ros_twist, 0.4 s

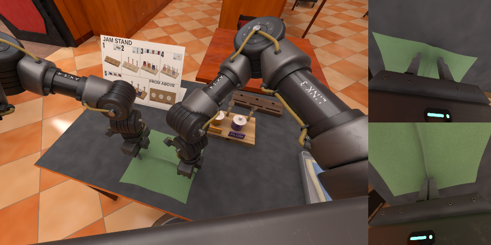R 331 -51 13, 0 0 -100, 89 -45 0, 2. L 423 127 21, 1 0 -100, 89 -45 1, 41. Base. Head -7 53. Camera 123 -9 587, 60 -7 -79, -12 -99 0

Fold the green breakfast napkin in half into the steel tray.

right_twist: {linear: {x: 0.000, y: 0.000, z: 0.000}, angular: {x: 0.00, y: 0.00, z: 0.00}}
right_gripper: {position: 0.003}
left_twist: {linear: {x: 0.000, y: -0.002, z: -0.012}, angular: {x: 0.00, y: 0.00, z: 0.00}}
left_gripper: {position: 0.031}
cmd_vel: {linear: {x: 0.000, y: 0.000}, angular: {z: 0.000}}
head: {pan: 0.00, tilt: 0.00}
